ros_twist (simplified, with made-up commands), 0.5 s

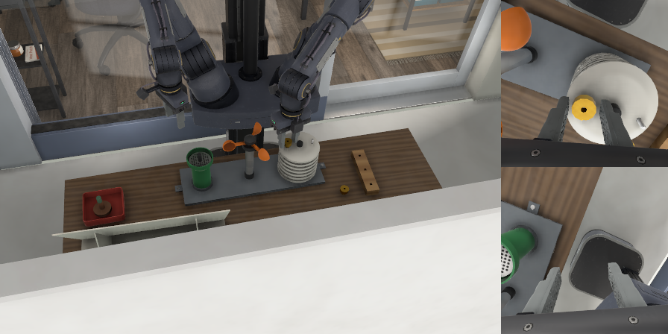R 304 -290 172, 0 0 -100, -87 -49 0, 55. L 419 41 139, 0 -1 -100, -34 94 -1, 36. Base. Camera 1418 -252 1262, -63 11 -77, 16 99 1

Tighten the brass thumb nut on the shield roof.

right_twist: {linear: {x: 0.000, y: 0.000, z: 0.000}, angular: {x: 0.00, y: 0.00, z: 0.00}}
right_gripper: {position: 0.055}
left_twist: {linear: {x: 0.000, y: 0.000, z: 0.000}, angular: {x: -0.01, y: 0.02, z: 2.20}}
left_gripper: {position: 0.036}
cmd_vel: {linear: {x: 0.000, y: 0.000}, angular: {z: 0.000}}
